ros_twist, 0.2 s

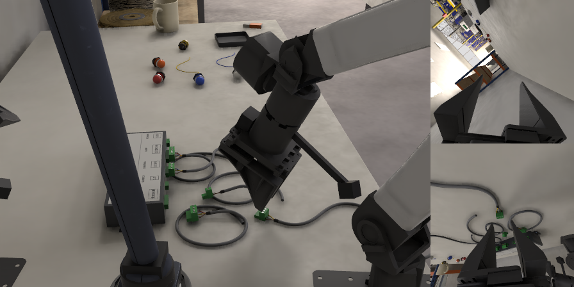R 203 -138 892, 19 40 -90, -91 41 -1, 35. L 268 300 960, 96 -7 -27, -12 76 -63, 75. Camera -453 -134 1346, 87 9 -48, 9 -100 -3

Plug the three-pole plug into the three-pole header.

right_twist: {linear: {x: 0.001, y: -0.013, z: -0.036}, angular: {x: -0.01, y: 0.05, z: -0.04}}
right_gripper: {position: 0.031}
left_twist: {linear: {x: 0.000, y: 0.000, z: 0.000}, angular: {x: 0.00, y: 0.00, z: 0.00}}
left_gripper: {position: 0.075}
